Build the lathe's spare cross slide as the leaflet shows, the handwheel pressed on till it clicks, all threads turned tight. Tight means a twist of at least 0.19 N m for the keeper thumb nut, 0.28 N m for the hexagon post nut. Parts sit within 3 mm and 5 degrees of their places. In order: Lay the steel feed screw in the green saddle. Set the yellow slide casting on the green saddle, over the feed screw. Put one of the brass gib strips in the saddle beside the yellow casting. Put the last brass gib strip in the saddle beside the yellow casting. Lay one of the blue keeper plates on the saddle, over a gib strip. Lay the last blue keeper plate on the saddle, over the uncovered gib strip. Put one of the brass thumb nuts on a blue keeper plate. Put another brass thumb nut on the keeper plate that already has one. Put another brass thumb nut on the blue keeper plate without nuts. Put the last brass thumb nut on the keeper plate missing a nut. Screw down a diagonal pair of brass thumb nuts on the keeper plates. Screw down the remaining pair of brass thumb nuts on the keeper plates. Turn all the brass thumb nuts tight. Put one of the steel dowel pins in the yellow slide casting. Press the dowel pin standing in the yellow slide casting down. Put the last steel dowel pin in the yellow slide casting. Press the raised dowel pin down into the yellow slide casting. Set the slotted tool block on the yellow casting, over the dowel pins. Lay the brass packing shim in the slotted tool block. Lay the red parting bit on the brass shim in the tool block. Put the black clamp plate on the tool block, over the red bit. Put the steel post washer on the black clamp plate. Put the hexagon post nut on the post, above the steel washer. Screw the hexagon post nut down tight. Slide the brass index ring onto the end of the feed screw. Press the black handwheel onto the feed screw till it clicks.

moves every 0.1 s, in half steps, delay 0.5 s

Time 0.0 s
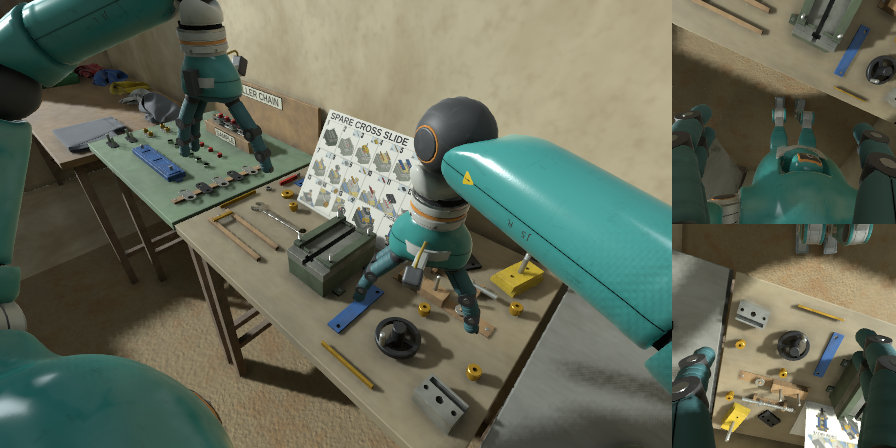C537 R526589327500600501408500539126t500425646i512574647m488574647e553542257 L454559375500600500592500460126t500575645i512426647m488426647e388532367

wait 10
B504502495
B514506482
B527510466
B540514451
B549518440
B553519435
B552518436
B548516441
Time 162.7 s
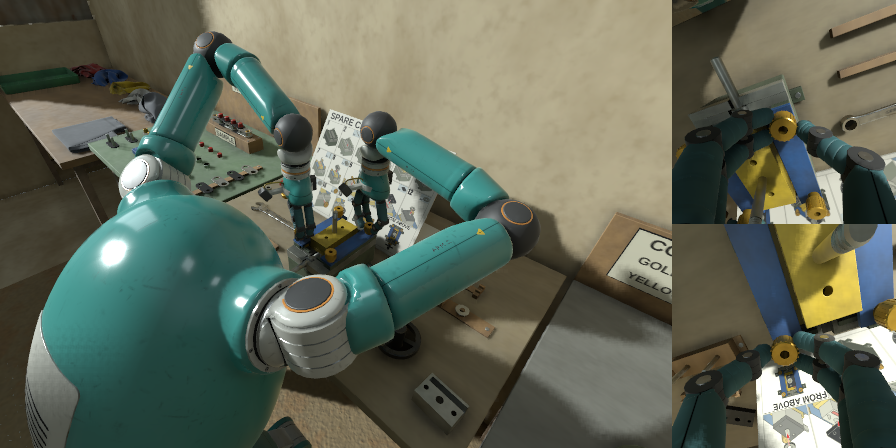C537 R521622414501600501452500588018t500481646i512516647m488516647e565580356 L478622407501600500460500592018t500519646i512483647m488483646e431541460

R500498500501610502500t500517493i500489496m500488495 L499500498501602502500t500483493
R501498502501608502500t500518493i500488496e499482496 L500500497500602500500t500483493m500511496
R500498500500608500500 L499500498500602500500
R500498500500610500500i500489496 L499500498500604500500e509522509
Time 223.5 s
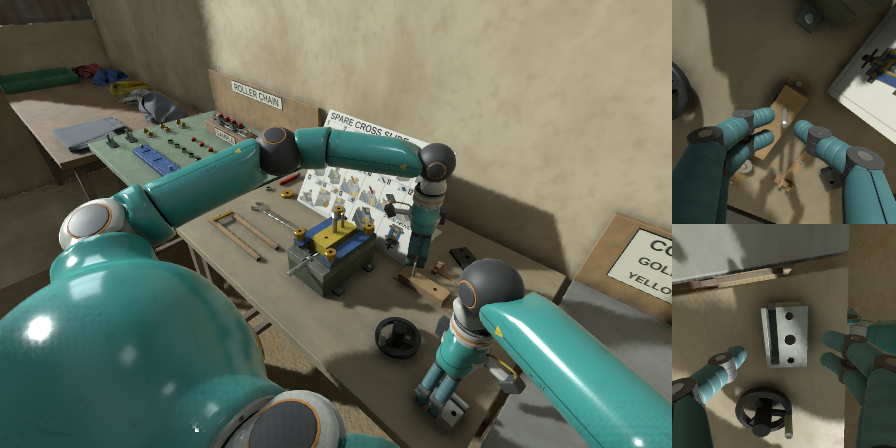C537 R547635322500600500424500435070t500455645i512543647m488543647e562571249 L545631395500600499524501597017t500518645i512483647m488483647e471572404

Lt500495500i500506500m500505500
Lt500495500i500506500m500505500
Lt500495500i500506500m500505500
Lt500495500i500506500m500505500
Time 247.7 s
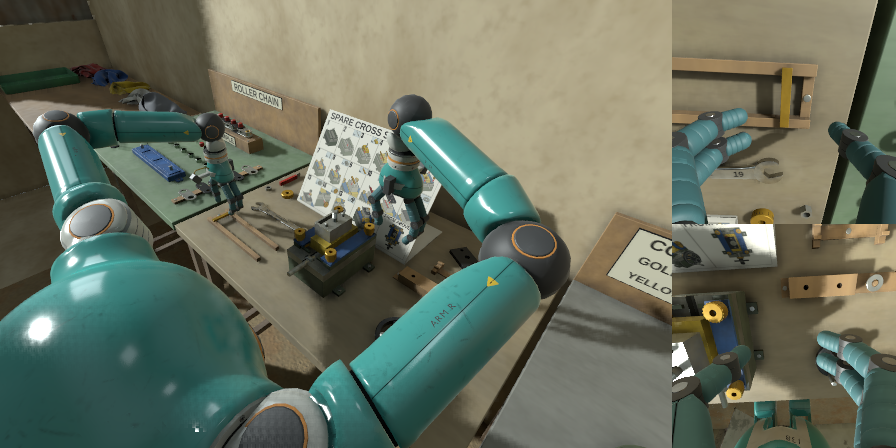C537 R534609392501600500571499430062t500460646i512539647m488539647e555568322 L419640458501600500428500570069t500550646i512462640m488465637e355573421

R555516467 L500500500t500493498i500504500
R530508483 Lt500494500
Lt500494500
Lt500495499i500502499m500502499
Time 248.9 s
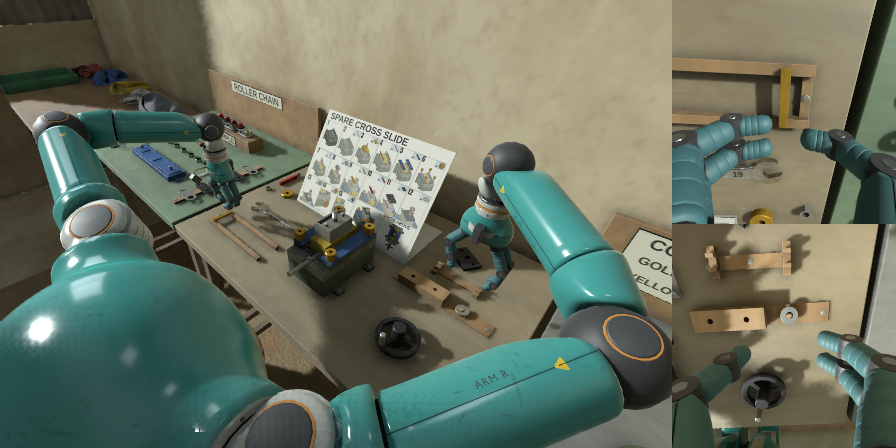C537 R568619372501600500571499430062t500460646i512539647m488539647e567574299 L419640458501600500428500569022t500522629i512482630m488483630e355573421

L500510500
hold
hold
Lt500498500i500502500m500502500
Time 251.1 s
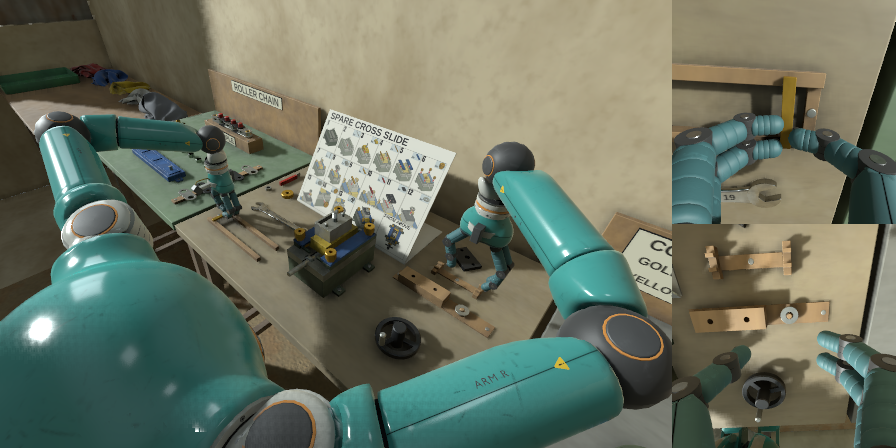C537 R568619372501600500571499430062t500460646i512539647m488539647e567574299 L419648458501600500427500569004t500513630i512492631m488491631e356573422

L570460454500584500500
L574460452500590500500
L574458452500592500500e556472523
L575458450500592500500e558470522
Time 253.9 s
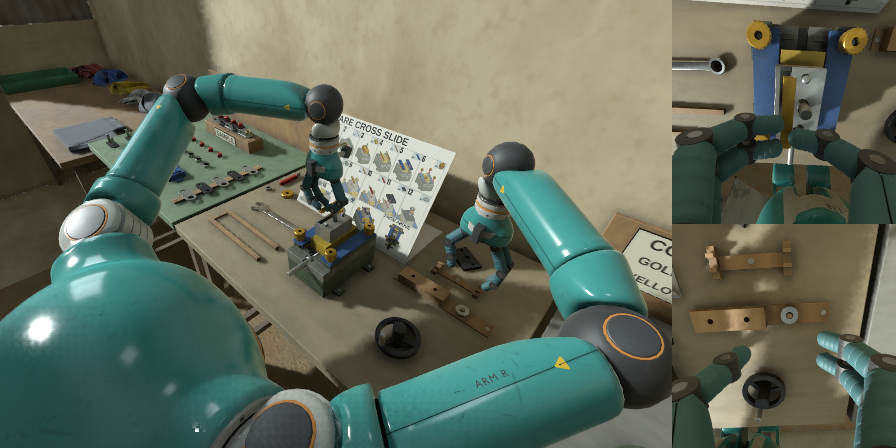C537 R568619372501600500571499430062t500460646i512539647m488539647e567574299 L492609411501600501572500431004t500513630i512492631m488492631e421556432

L500510500
L500510500
L500510500
L500510500
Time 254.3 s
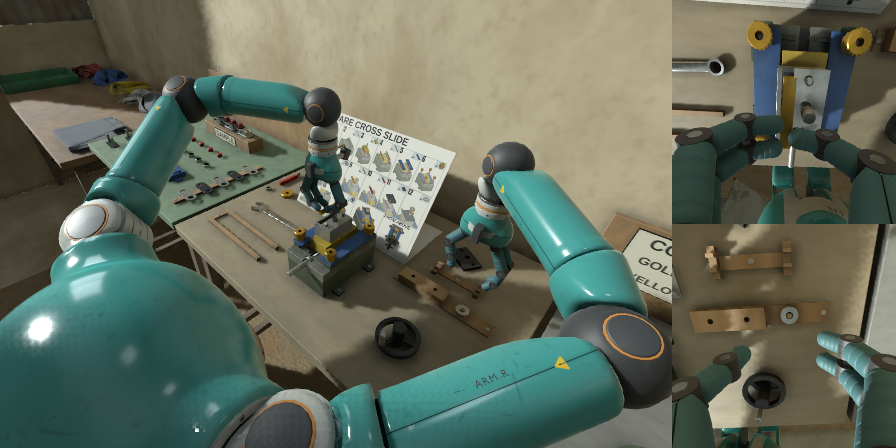C537 R568619372501600500571499430062t500460646i512539647m488539647e567574299 L492611411502600500572499431004t500513630i512492631m488492631e420557432

L500510500
L500510500
L500510500
L500510500
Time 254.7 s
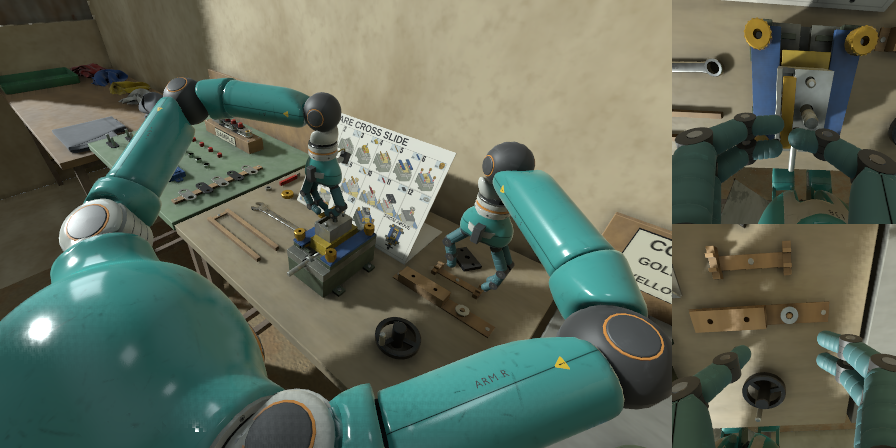C537 R568619372501600500571499430062t500460646i512539647m488539647e567574299 L492613411501600500572499431004t500513630i512492631m488492631e421558433

L500510500
L500508500
hold
hold
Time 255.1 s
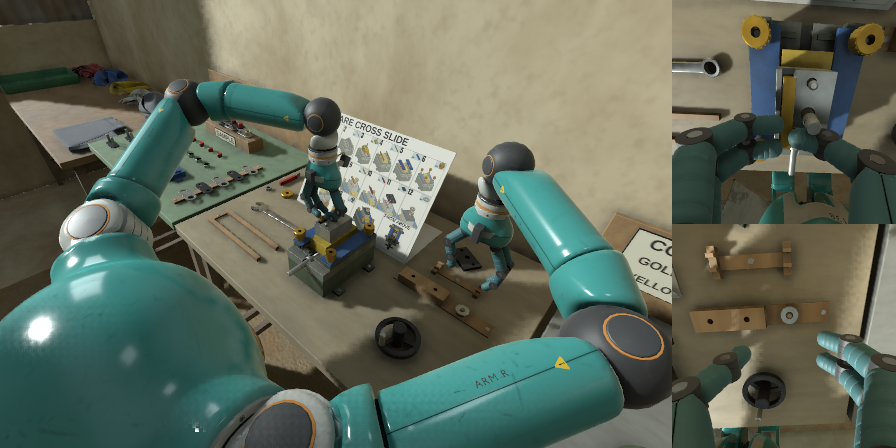C537 R568619372501600500571499430062t500460646i512539647m488539647e567574299 L492615411502600500572499431004t500513630i512492631m488492631e421559433

Lm500506497
Lt500496498i500503498m500503499
Lt500501500i500499500m500499500
Lt500502500i500498500m500498500
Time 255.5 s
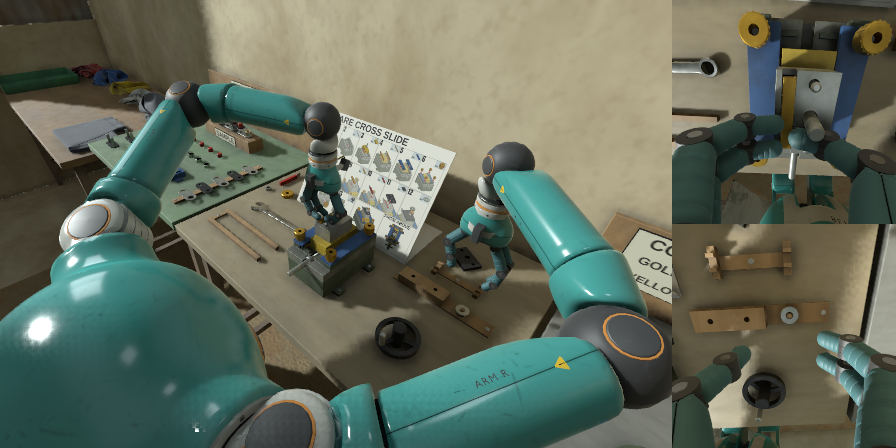C537 R568619372501600500571499430062t500460646i512539647m488539647e567574299 L492617411501600500572499431004t500513630i512492631m488492631e421560433

Lt500504500i500496500m500496500
Lt500505500i500495500m500495500
Lt500505500i500493500m500494500
Lt500503500i500495500
hold
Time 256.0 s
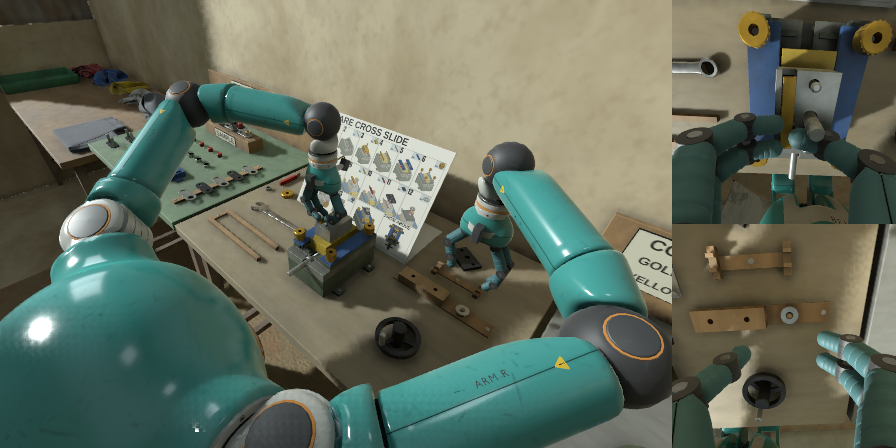C537 R568619372501600500571499430062t500460646i512539647m488539647e567574299 L492617411502600500572499431004t500513630i512492631m488492631e421560433

hold
Lt500500499
hold
Li500500499
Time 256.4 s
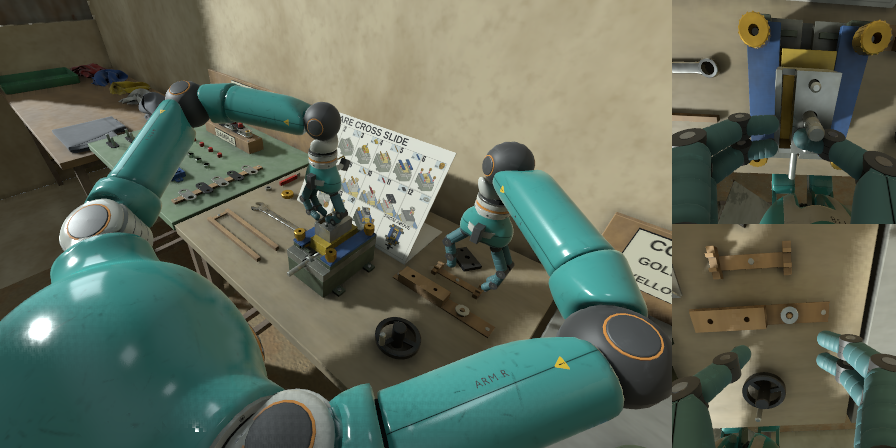C537 R568619372501600500571499430062t500460646i512539647m488539647e567574299 L492617411502600500572499431013t500517630i512487631m488487631e421560433

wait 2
L500478500t500499500
L500456500e497476490
L500448500
L500452500
L500470500
hold
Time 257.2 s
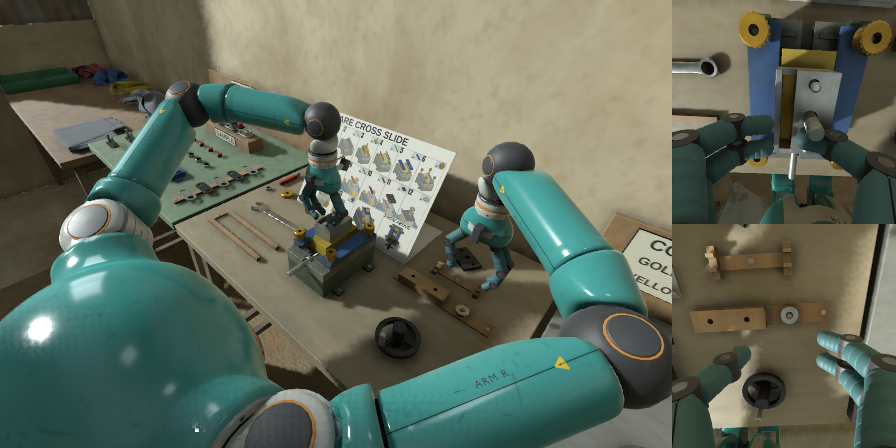C537 R568619372501600500571499430062t500460646i512539647m488539647e567574299 L492617411501600500572499431017t500519629i512484630m488484631e421560433

hold
hold
Lt500502503i500498503m500498502
Lt500513512i500486512m500486511
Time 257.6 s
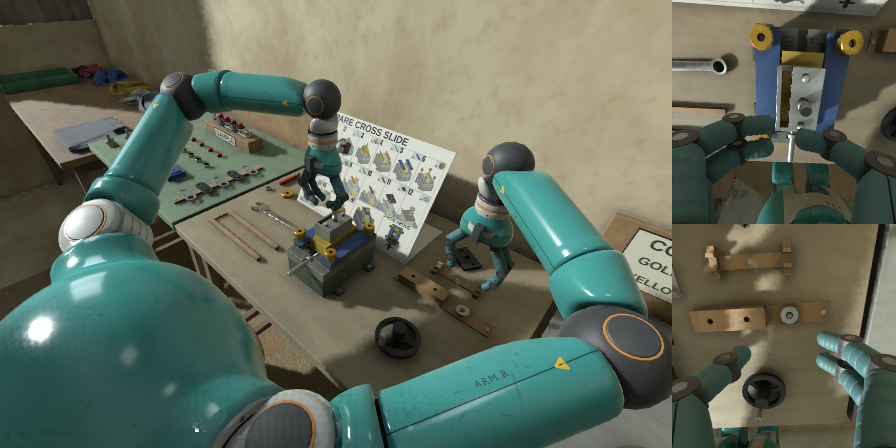C537 R568619372501600500571499430062t500460646i512539647m488539647e567574299 L492607411502600500572499431016t500518629i512484630m488484631e420555431

Lt500532518i500465518m500465518
Lt500546514i500453514m500453514
Lt500540505i500458504m500457504
Lt500528498i500474498
Lm500488497
hold
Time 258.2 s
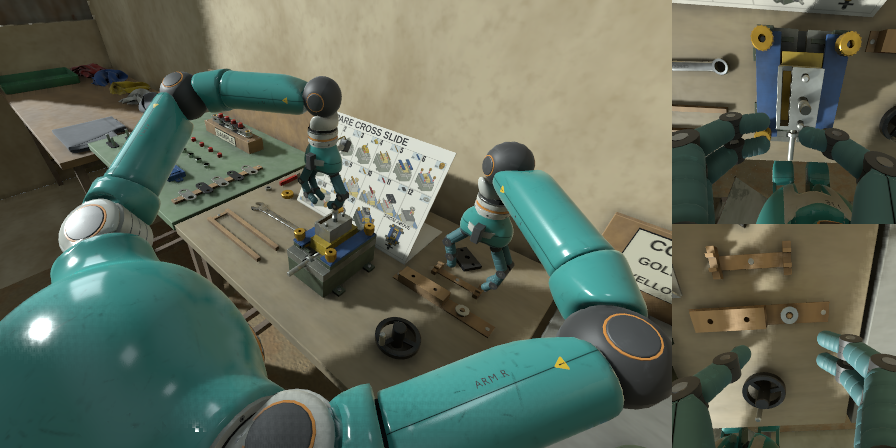C537 R568619372501600500571499430062t500460646i512539647m488539647e567574299 L492606411502600500572499431031t500525637i512476638m488476638e420555431

hold
Lm500499500
R515508497498488501500 L499492506t500489500i500508500m500509500
R544522493498468501500 L496480515t500487500i500511499m500513500
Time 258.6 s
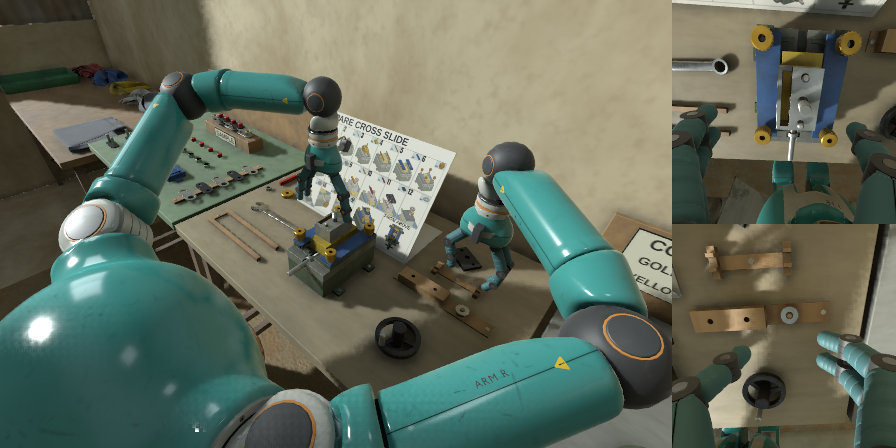C537 R568619372501600500571499430062t500460646i512539647m488539647e567574299 L492606411502600500572499431125t500572646i512429647m488429647e420555431

R571536488501448502500 L492476530t500488500i500511500m500512500
R593548485501432502500 L489484550t500492500i500510500m500511500
R603552482500422500500 L489494563t500494500i500511500m500512500
R606554483502418499500 L484500571t500495500i500511500m500512500
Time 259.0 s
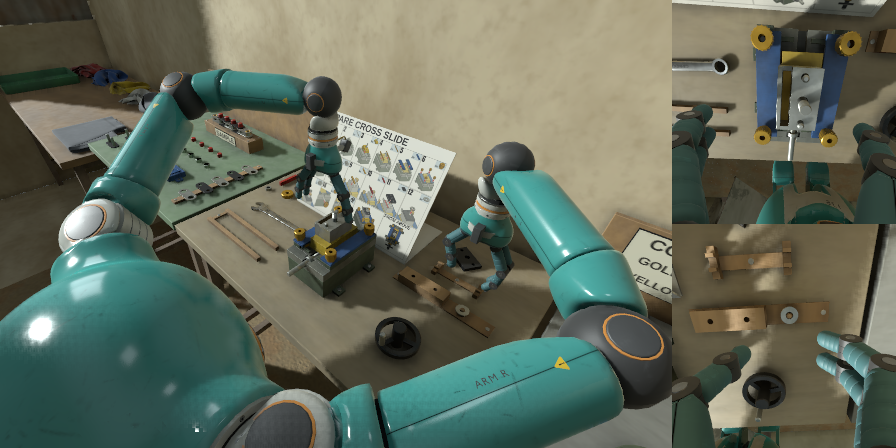C537 R568619372501600500571499430062t500460646i512539647m488539647e567574299 L492606411502600500572499431126t500575645i512427647m488426646e420555431

R595548485502426499500 L484502573501500502500t500495500i500511500m500511500
R581542486502436499500 L482502575t500494500i500511500m500512500e484504505
R556528489499456498500 L482504575t500492500i500511500m500512500
R524510495499480498500 L484504573t500491500i500511500m500512500
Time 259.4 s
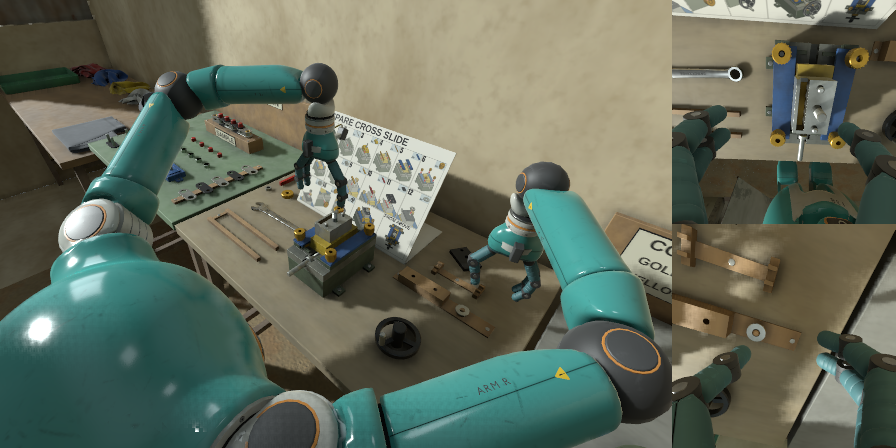C537 R583626370500600500592500460062t500460646i512539647m488539647e568579298 L490602418502600500572499431103t500560646i512439647m488441647e418555432

L484506573t500491500i500512500m500512500
L482506575t500491500i500512500m500512500
L483504572t500492500i500512500m500512500
L485504568t500489500i500513500m500512500
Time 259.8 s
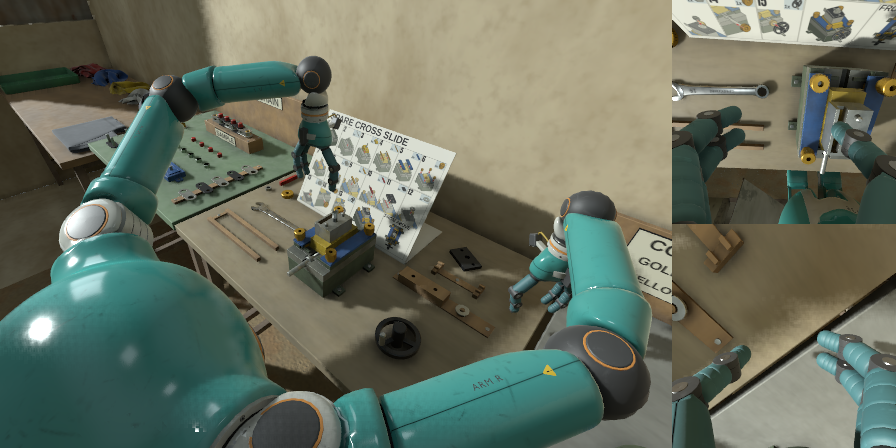C537 R605638366500600500598500518062t500460646i512539647m488539647e568585301 L486602436501600500572499431079t500553646i512455647m488457647e413557433

L488504558t500488500i500511500m500505500
L491504546501498502500t500488500i500506500m500505500
L493502532t500487500i500504500
L497500512t500497499i500503499m500504499
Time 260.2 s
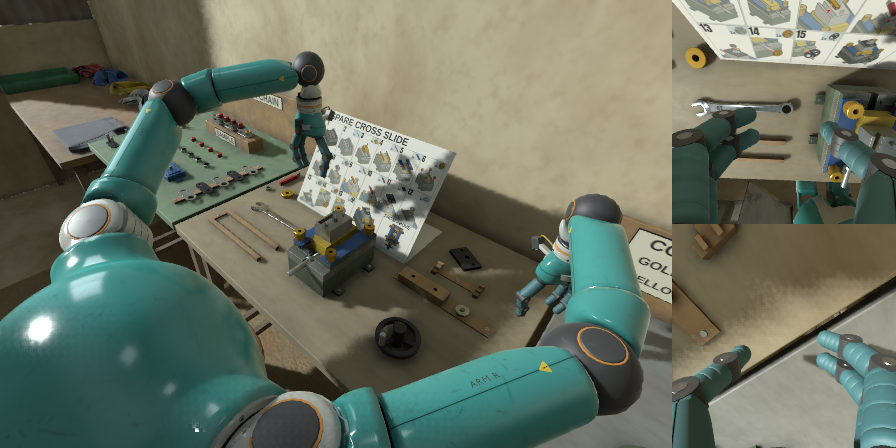C537 R607639365500600499597500523062t500460646i512539647m488539647e568586302 L482603452501600500572499431055t500542646i512468647m488471647e412560435

Lt500494498i500506498m500506498
R500500500 L500500500t500497499i500501499m500501499
Lt500492498i500503499m500503499
L500500500t500489497i500506498m500505498 B501501500
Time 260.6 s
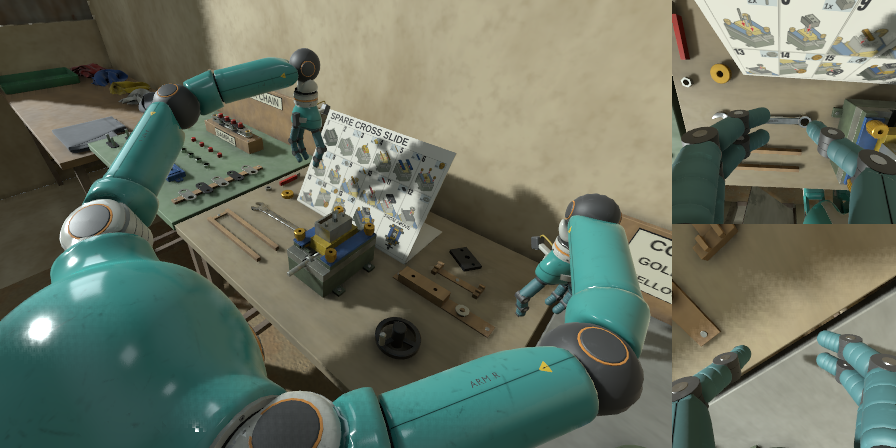C537 R607639365500600499597500523062t500460646i512539647m488539647e568585302 L479604464500600500573500432032t500529646i512480647m488479647e413562435

Lt500489497i500508498m500508498 B502505500
Lt500503502i500496501m500496501 B504511500
Li500493502m500493502 B507516500
R498500504 B510521500
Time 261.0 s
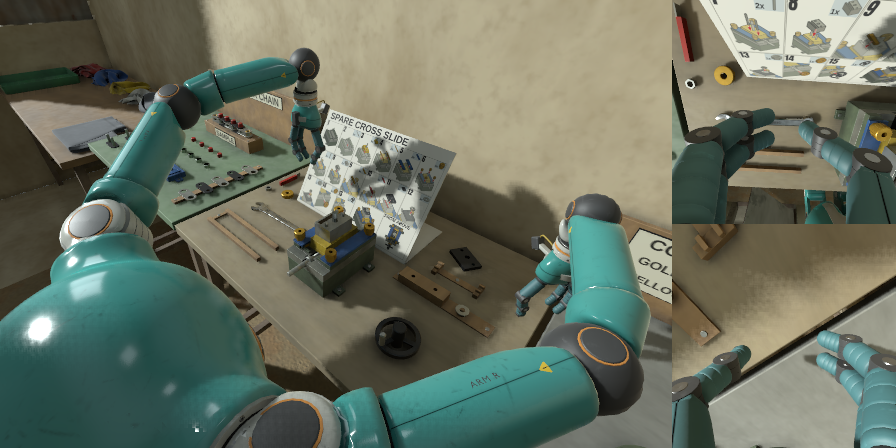C537 R607638365500600499597500523062t500460646i512539647m488539647e568585302 L479604465500600500573500432021t500522645i512483646m488484646e413562435

B512526500
Lm500499501 B513529500
B514532500
B515534499
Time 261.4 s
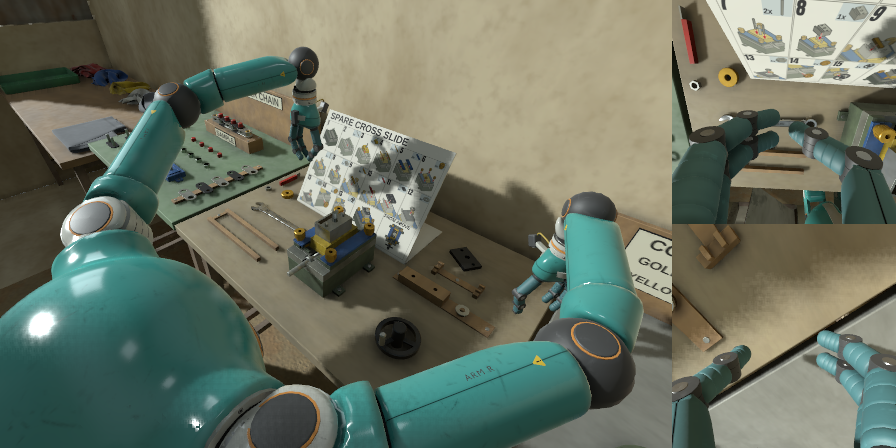C537 R606639368500600499597500523062t500460646i512539647m488539647e567586304 L478604468500600500573500432012t500515644i512486645m488486645e412562438

B515535499
B515535500
B515535500
B515533500
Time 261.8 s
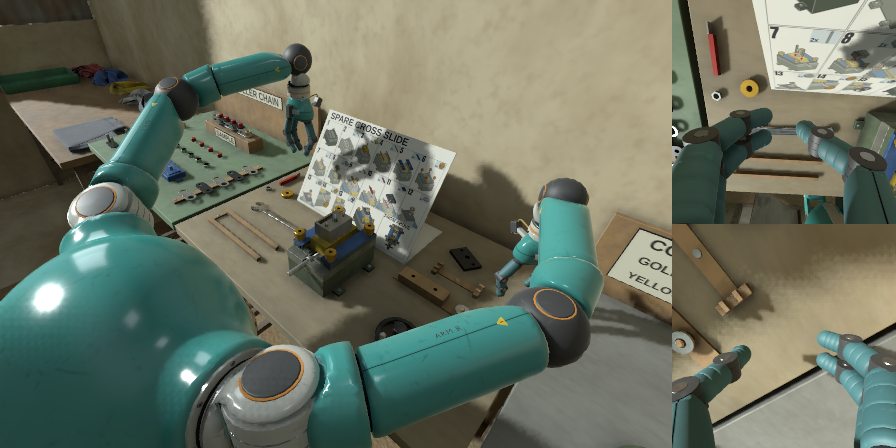C537 R601639380500600499597500523062t500460646i512539647m488539647e563586315 L473604480500600500573500432021t500520645i512481646m488481646e408562449

B514531500
B512528500
B511524499
B509519500
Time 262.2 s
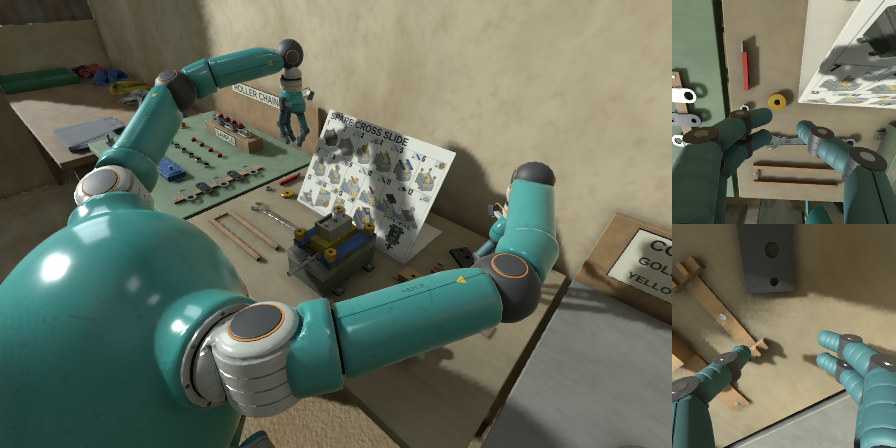C537 R595639394500600499597500523062t500460646i512539647m488539647e556586331 L467604494500600500573500432021t500520645i512481646m488481647e401562464

B506514500
B504509500
hold
hold
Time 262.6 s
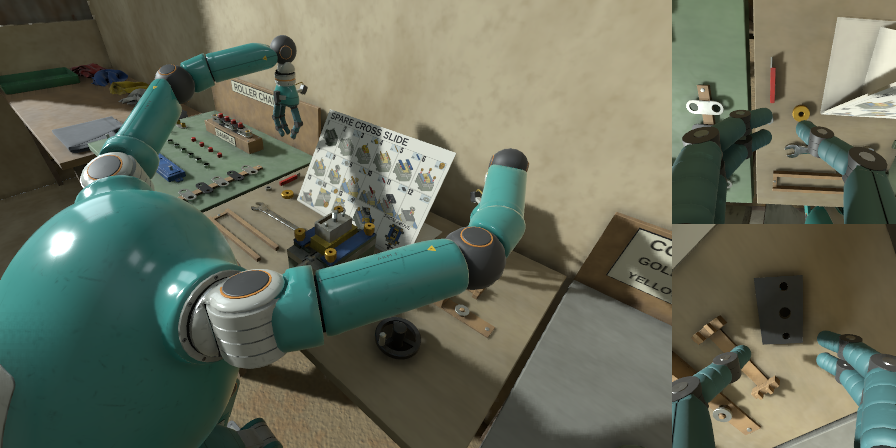C537 R588639409500600499597500523062t500460646i512539647m488539647e550586345 L461604509500600500573500432021t500520645i512481646m488481647e395562478

hold
hold
hold
hold
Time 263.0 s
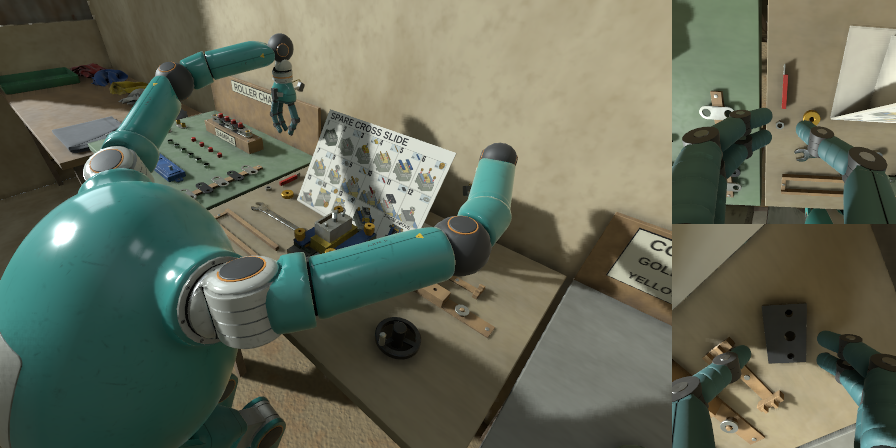C537 R586639415500600499597500523062t500460646i512539647m488539647e547586352 L458604515500600500573500432021t500520645i512481646m488481647e393562485

hold
hold
Rt500498500i500502500m500501500
Rt500491502i500510502m500509502
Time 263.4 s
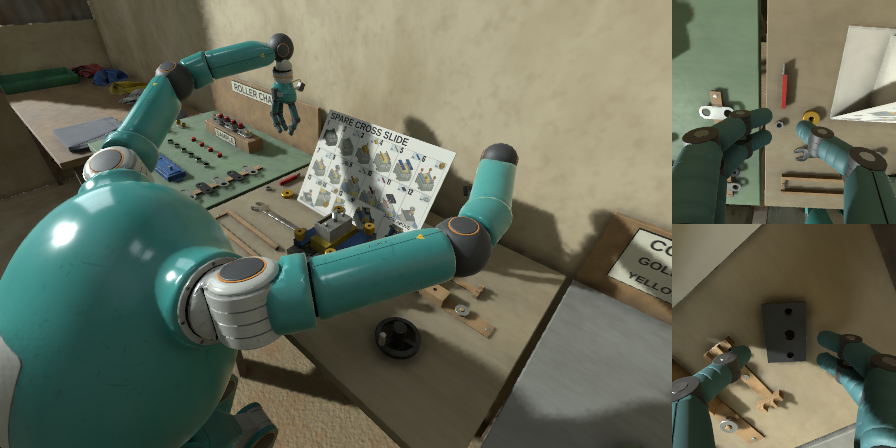C537 R586639415500600499597500523062t500460646i512539647m488539647e547586352 L459604515500600500573500432021t500520645i512481646m488481647e393562485

Rt500478503i500522503m500521503
Rt500474501i500529500m500528500
Rt500477499i500524498m500526498
Rt500484497i500515497m500516497
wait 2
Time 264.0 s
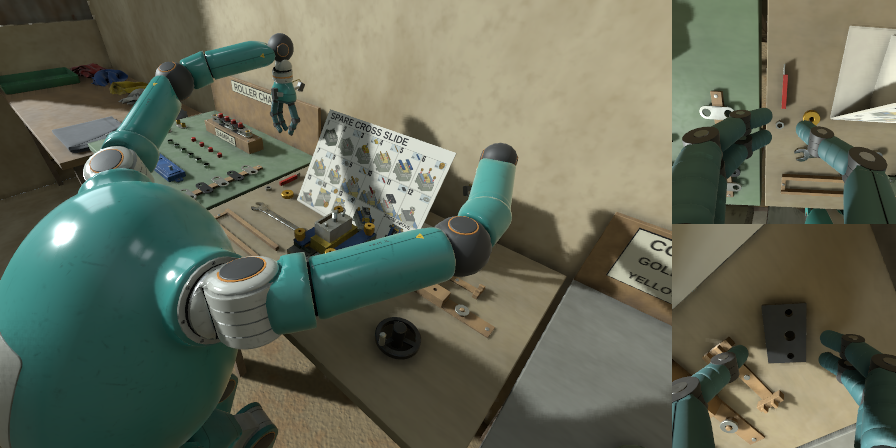C537 R586639415500600499597500523067t500457646i512541647m488541647e547586352 L459604515500600500573500432021t500520645i512481646m488481647e393562485

hold
R500504500t500507500i500492500m500493500 L500526500
R500506500t500512500i500488500m500488500 L500554500
R500508500t500511500i500489500m500489500 L500578500
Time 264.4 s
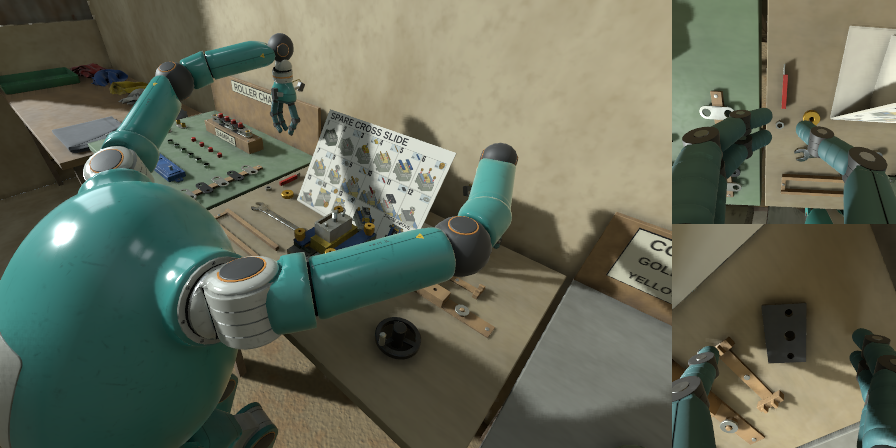C537 R586639415500600499597500523126t500428647i512571647m488572647e547586352 L459604515500600500573500432021t500520645i512481646m488481647e393562485

R501508502t500509499i500489499m500490499 L500590500
R502510499t500507500i500489500m500489500 L500596500
R502510499t500506500i500489500m500489500 L500594500
R502510499t500506500i500488500m500488500 L500582500
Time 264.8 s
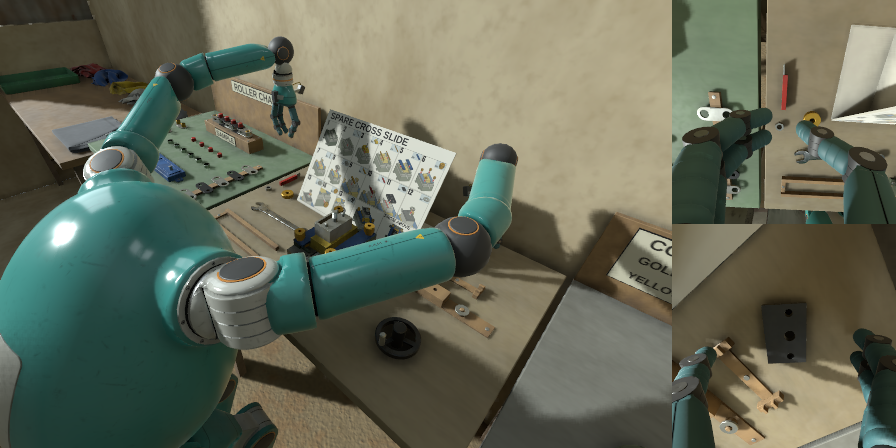C537 R586639415500600499597500523123t500429646i512569647m488569647e547586352 L459608515500600500573500432021t500520645i512481646m488481647e392563486

R500508500t500507500i500488496m500489497 L500562500e495518504
R500508500t500508499i500488491m500489492 L502534499e498508501
R500506500t500508499i500494493m500491491 L502510499
R500504500t500509497i500496493
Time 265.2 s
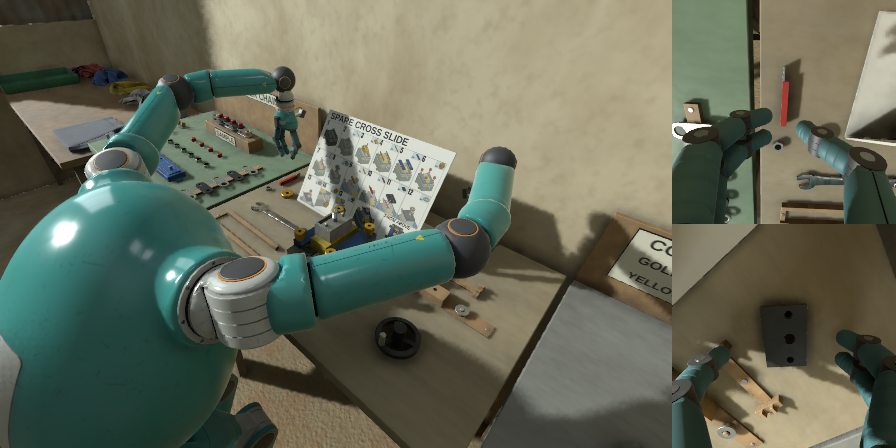C537 R586641415500600499597500523096t500441646i512554647m488555647e547587352 L459628515500600500573500432021t500520645i512481646m488481647e390570488

R500500500502500499500t500509494i500498496m500497495
Rt500509490i500498497
R500500500t500506493
Rt500504496 L498502501
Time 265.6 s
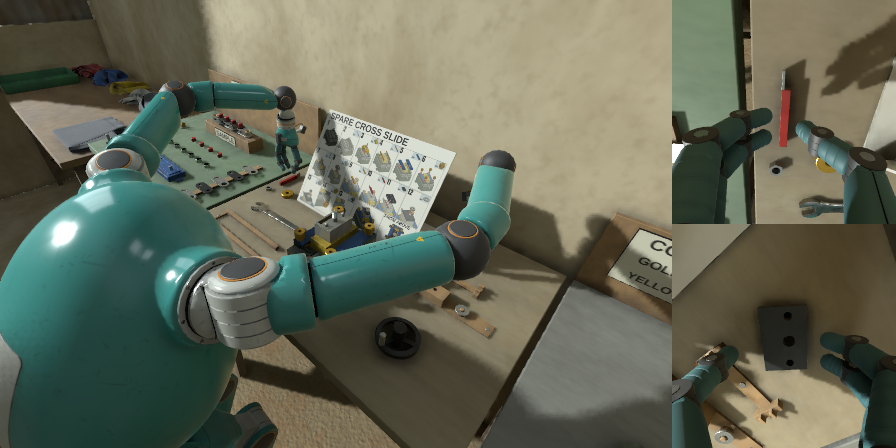C537 R587643415500600499597500523073t500449646i512538641m488540642e547587352 L459639515500600500573500432021t500520645i512481646m488481647e389575489

Rt500503502i500496499m500496499 L498520501
Rt500498502i500500499m500501500 L500536500499500498500
Rt500501499i500499500m500499500 L502538499
Rt500500497i500502501m500502501 L500532500
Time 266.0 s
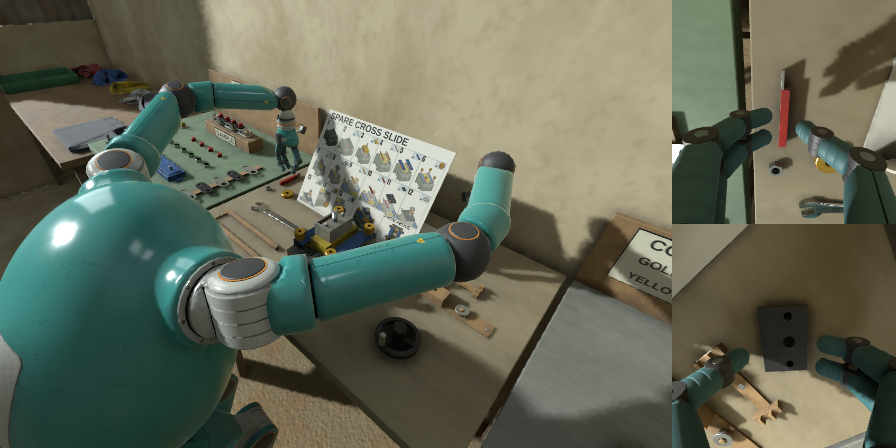C537 R587643415501600500597499523057t500461638i512536636m488535636e548588351 L459639515500600500573500432021t500520645i512481646m488481647e389575489

Rm500501500 L500520500
Ri500501500
hold
hold
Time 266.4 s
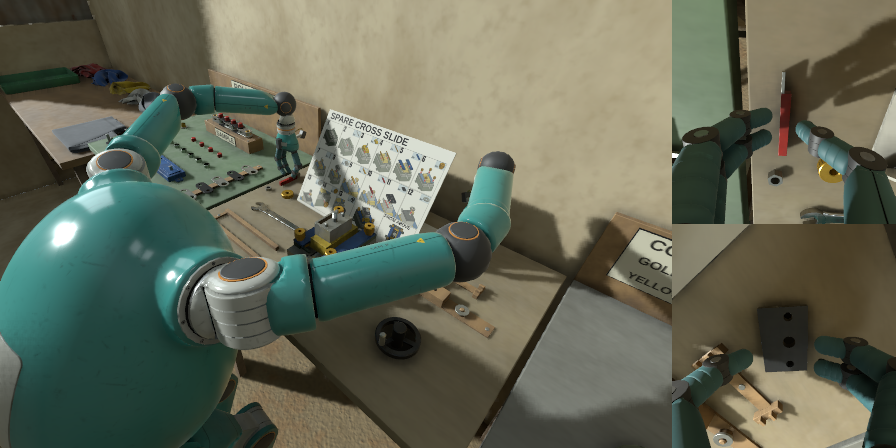C537 R587643415501600500597499523053t500464638i512534635m488534635e548588351 L459643515501600500573499432021t500520645i512481646m488481647e389577490

Lt500495500i500504500m500506500
hold
Lt500495500i500504500m500506500
Lt500495500i500504500m500506500
Lt500495500i500504500m500506500
Lt500495500i500504500m500506500
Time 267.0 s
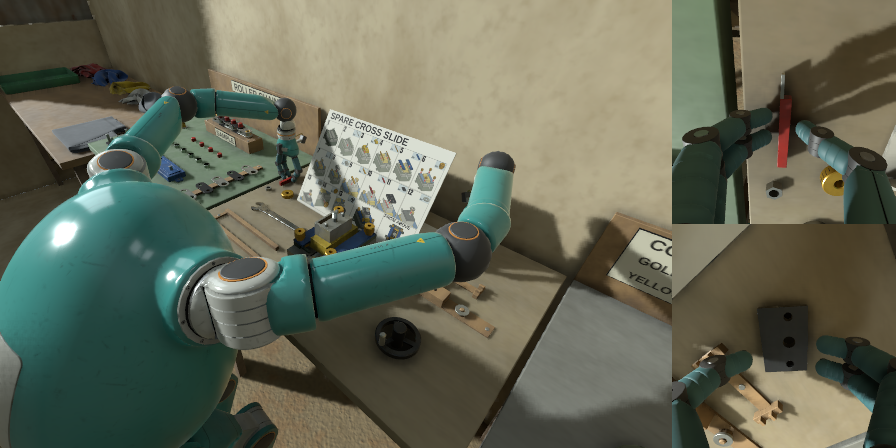C537 R587643415501600500597499523054t500464635i512535635m488535635e548588351 L459647515501600500573499432021t500520645i512481646m488481647e389579490

Lt500501500i500505500m500501499
Lt500501499i500505500
Lt500491496i500505498m500509496
Lt500481492i500509496m500514495
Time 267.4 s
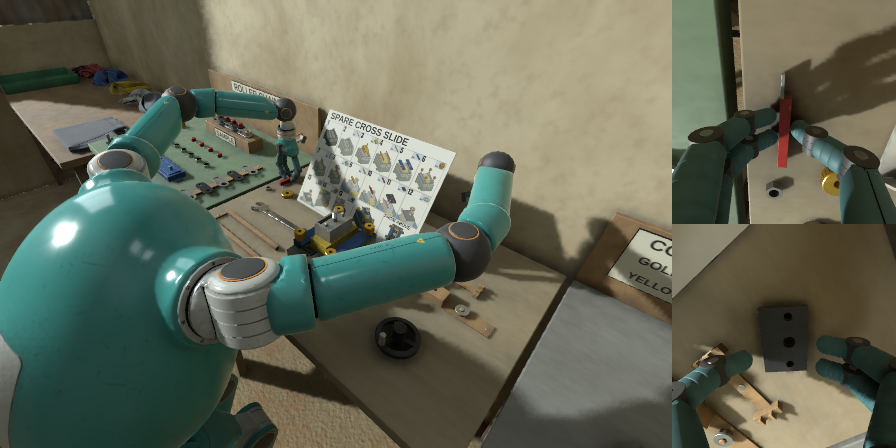C537 R587643415501600500597499523054t500464635i512535635m488535635e548588351 L459647515501600500573499432010t500514645i512485646m488488647e389579490

Lt500476488i500513493m500518492
Li500514493
L499484496t500479489i500515493m500518492
L500452483
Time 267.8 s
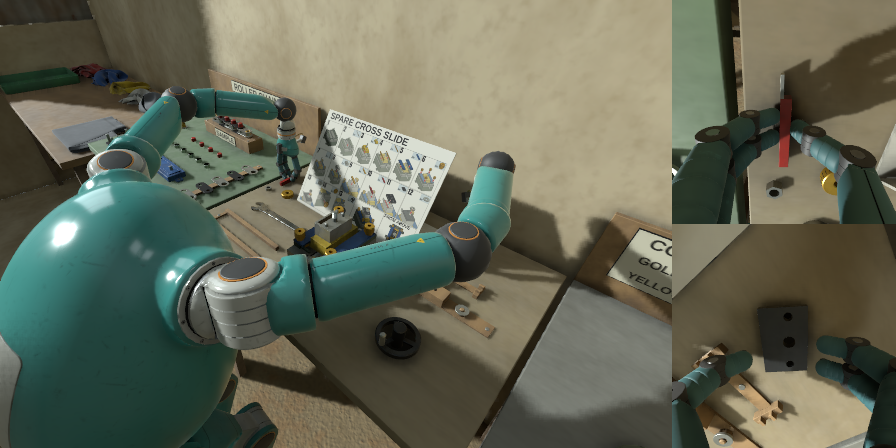C537 R587643415501600500597499523054t500464635i512535635m488535635e548588351 L459647515501600500573499432008t500514646i512489647m488489647e389579490

L502426462i500515493
L504416433e486456491
L506414416e492454489
L508412413e498454487
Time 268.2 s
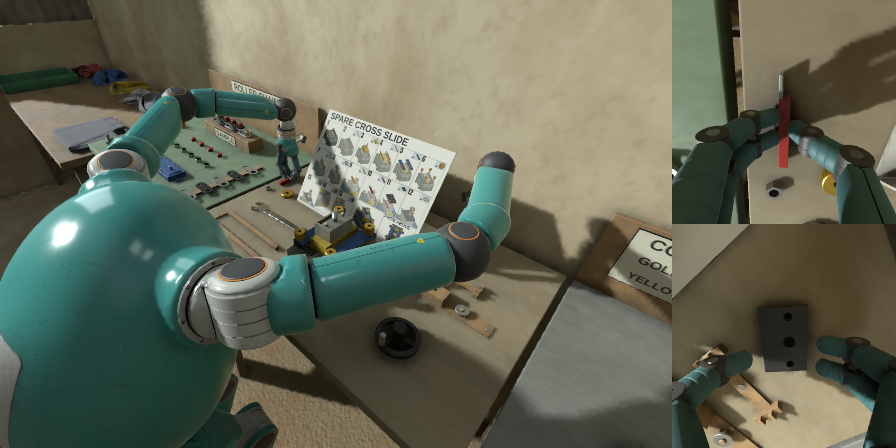C537 R587643415501600500597499523054t500464635i512535635m488535635e548588351 L459647515501600500573499432004t500511645i512489646m488490647e389579490

L512418410
L515420408
L519436400
L526460390
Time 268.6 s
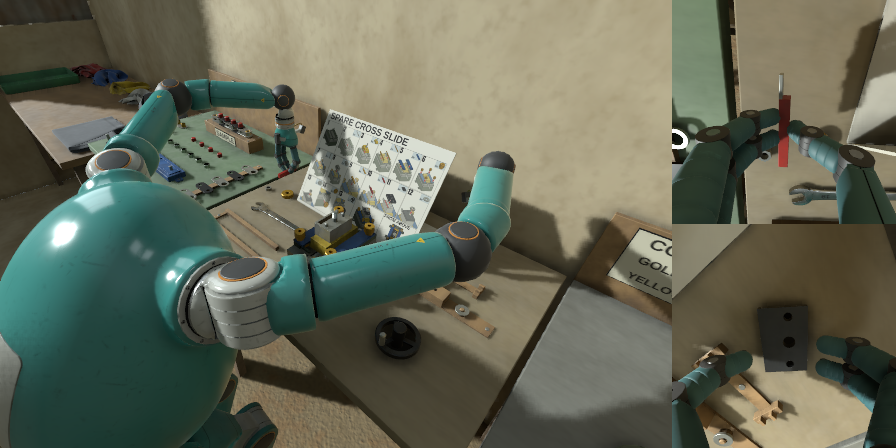C537 R587643415501600500597499523054t500464635i512535635m488535635e548588351 L459636509501600500573499432004t500511645i512489646m488490647e387572489

L534476384
L538480386498502501500e562472477
L546480386e569468470
L549482390e576472465
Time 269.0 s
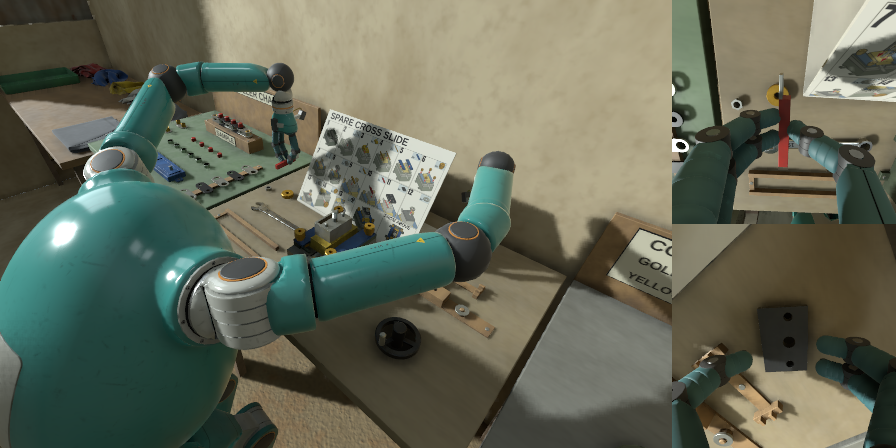C537 R587643415501600500597499523054t500464635i512535635m488535635e548588351 L462615486501600501573500432004t500511645i512489646m488490647e388563486

L555482391e581476459
L560480392e586476448
L565482396e587480439
L569480401e584482432
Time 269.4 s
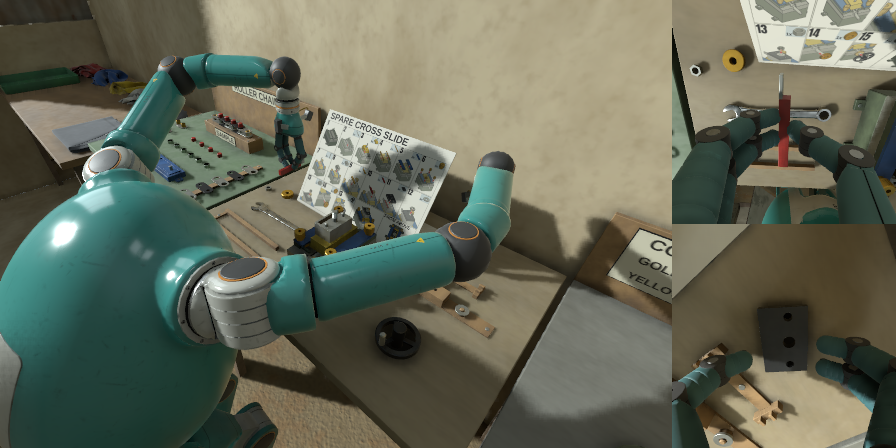C537 R587643415501600500597499523054t500464635i512535635m488535635e548588351 L469608461501600500572500431004t500511645i512489646m488490647e399557482

L564490414
L551510434
L534518458
L514510485
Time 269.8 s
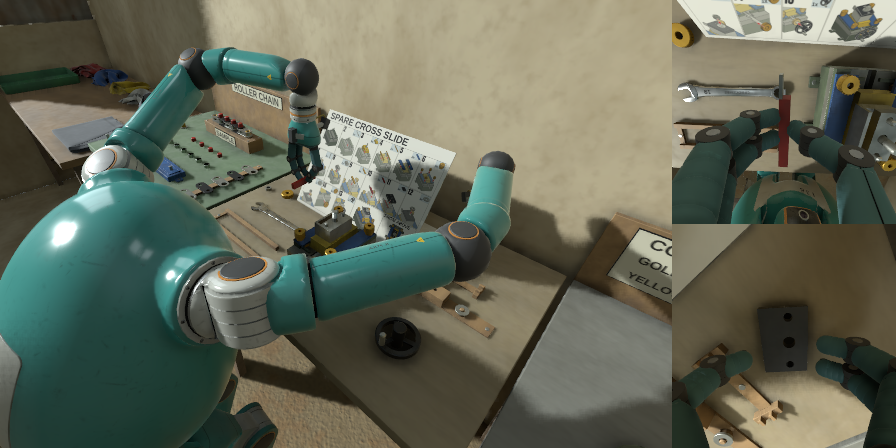C537 R587643415501600500597499523054t500464635i512535635m488535635e548588351 L482604437500600500572500431004t500511645i512489646m488490647e417551473

hold
hold
L500500500t500480490i500516492
L502500499502502503500
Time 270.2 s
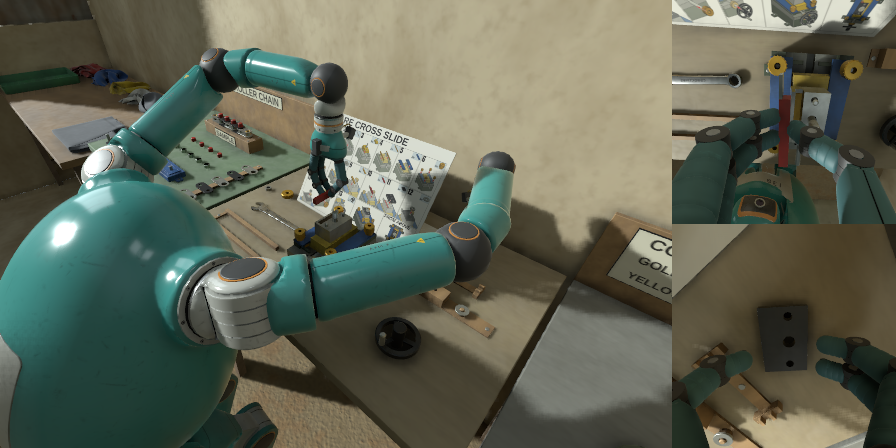C537 R587643415501600500597499523054t500464635i512535635m488535635e548588351 L494602420500600500572500431004t500511645i512489646m488490647e434549459

L502504499507506510500
L503506500508506511500
L500510500
L500510500
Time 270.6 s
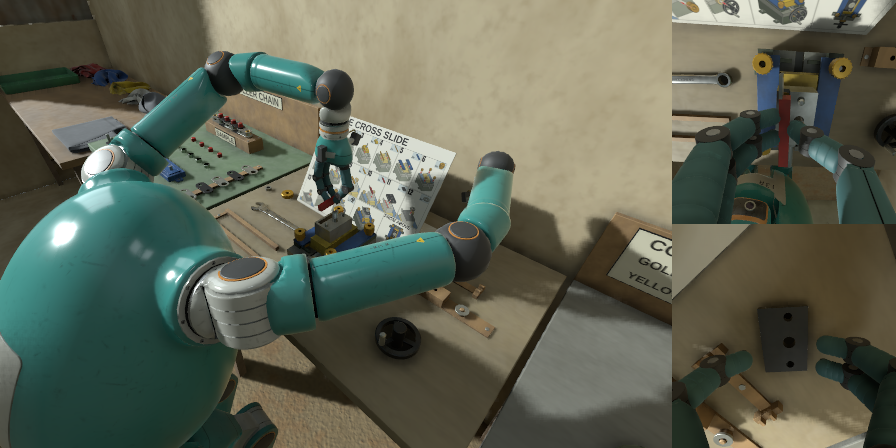C537 R586643415501600500597499523054t500464635i512535635m488535635e548588351 L497604417501600499572499431004t500511645i512489646m488490647e436550458

L500510500
L500512500
L500512500
L500510500
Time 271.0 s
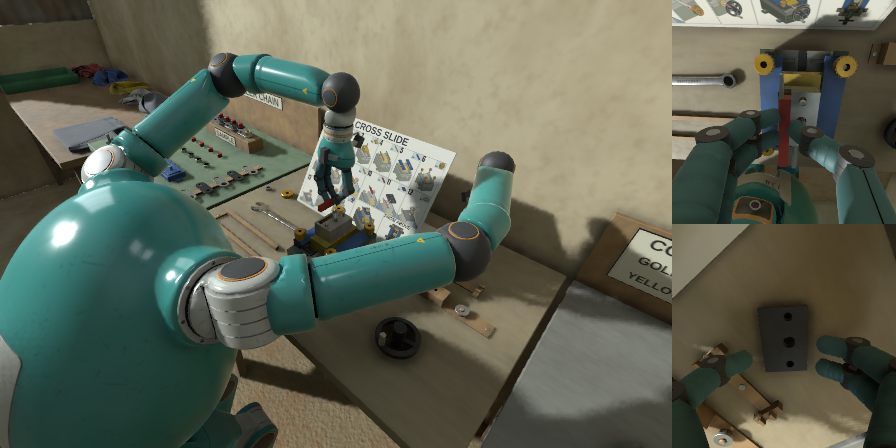C537 R587643415501600500597499523054t500464635i512535635m488535635e548588351 L498605417495600503570506429004t500511645i512490646m488490647e439550455

L500510500
L500512500
L500512500
L500510500
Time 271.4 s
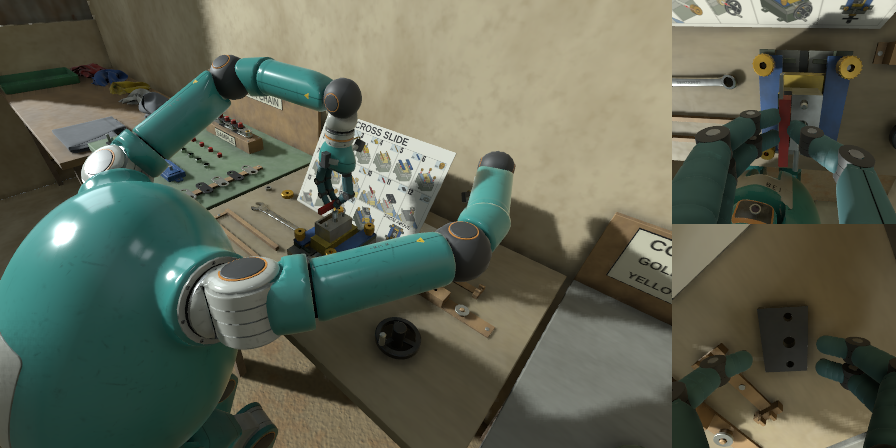C537 R587643415501600500597499523054t500464635i512535635m488535635e548588351 L498607417495600504570507429004t500511645i512490646m488490647e439551455

L500510500
L499510498
L499510498
L500508500
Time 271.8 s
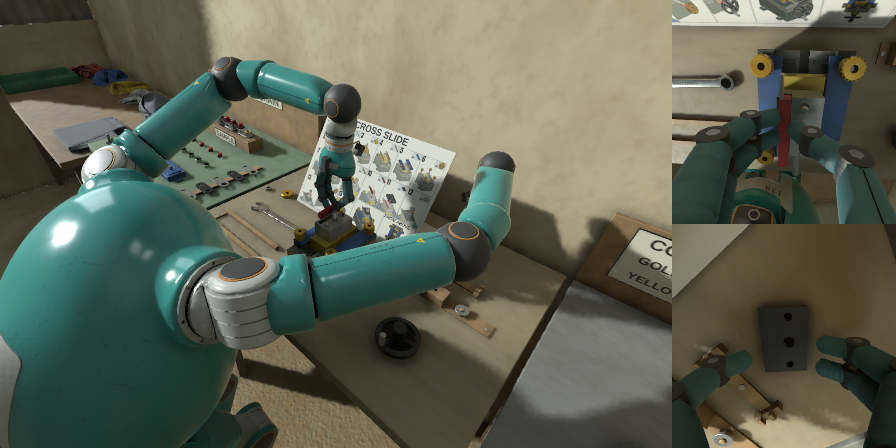C537 R587643415501600500597499523054t500464635i512535635m488535635e548588351 L498609417495600504570506429004t500511645i512490646m488490647e439553456

L500504500
L500500500
hold
hold
